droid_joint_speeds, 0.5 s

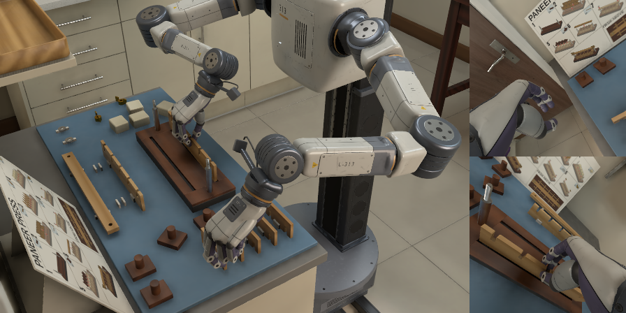R joints 75 24 -91 124 38 -101 96, 448 -25 892, 0 -7 -100, 100 -2 1, 2, tips 15 37 124, 24 55 126, 6 55 125, -10 42 56, -22 42 51. L joints 61 68 -51 89 69 -66 17, 610 455 974, 0 0 -100, -100 0 0, 20, tips 15 -29 124, 24 -64 125, 6 -64 125, -9 -40 66, -21 -39 60. Torso joints 665. Base. Camera 951 1096 1758, -39 -69 -60, -86 52 -3

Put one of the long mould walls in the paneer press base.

[-0.06, 0.03, -0.01, 0.00, -0.07, 0.08, 0.03, 1.00, 0.000, 0.000, 0.000, 0.000, 0.000, 0.000, 0.000, 0.000, 0.000, 0.000, 0.000, 0.000, 0.000, 0.000, 0.000, 0.00, 0.00, 0.00, 0.00, 0.00, 0.00, 0.00, 0.79, 0.000, 0.000, 0.000, 0.000, 0.000, 0.000, 0.000, 0.000, 0.000, 0.000, 0.000, 0.000, 0.000, 0.000, 0.000, 0.000, 0.000, 0.000, 0.000]
